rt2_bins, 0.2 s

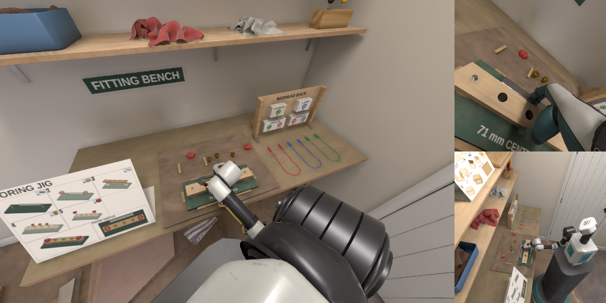R 379 -308 62, 0 -1 -100, 92 -39 1, 48, tips 15 14 125, 23 76 125, 6 76 125, -10 43 55, -22 42 51. Base. Head -42 46. Camera 50 -58 699, 51 -46 -72, -68 -74 0

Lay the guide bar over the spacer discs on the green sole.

0 128 128 124 128 128 128 167 128 128 128 128 128 128 128 128 128 128 128 128 128 128 128 128 128 128 128 128
